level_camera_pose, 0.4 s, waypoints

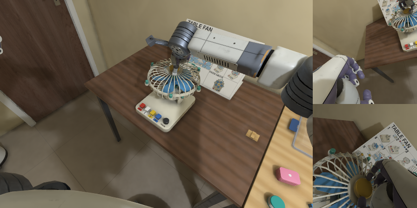R 81 417 538, -1 100 2, 18 -2 98, 23, tips 17 21 107, 17 73 108, 7 45 63, -10 43 56, -22 42 51. L -364 202 274, 0 100 0, -29 0 -96, 14, tips 17 -26 106, 17 -68 108, 6 -43 74, -10 -40 66, -21 -39 60. Base. Head 17 50. Camera 629, 0 77 64, 100 0 0
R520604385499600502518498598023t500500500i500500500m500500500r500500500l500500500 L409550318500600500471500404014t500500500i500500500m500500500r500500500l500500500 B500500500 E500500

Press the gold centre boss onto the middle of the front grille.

R520607385499600502518498598008t502518494i503482493m500500501r500499501 L409551318500600500471500404015r500499499
